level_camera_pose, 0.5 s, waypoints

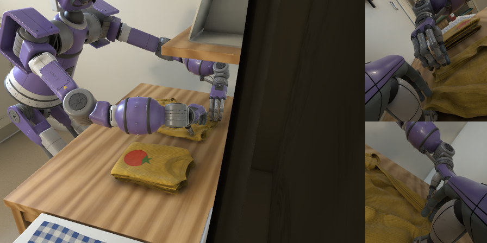R 63 556 962, 20 90 39, 41 -44 80, 35, tips 14 20 125, 21 69 125, 4 69 125, -13 70 122. L 138 565 1048, -6 91 -40, 14 40 90, 24, tips 15 -27 124, 21 -67 125, 4 -66 125, -13 -65 121. Base. Camera 592, 2 49 87, 100 -3 0
R516639491520590539541456580035t500500500i500500500m500500500r500500500 L534641512494591460514540590024t500500500i500500500m500500500r500500500 B500500500

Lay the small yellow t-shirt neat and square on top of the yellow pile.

R516638491520590538541457581031t500504499i500501500m500501500 L535641515495590456511544589025m499500500r500498500
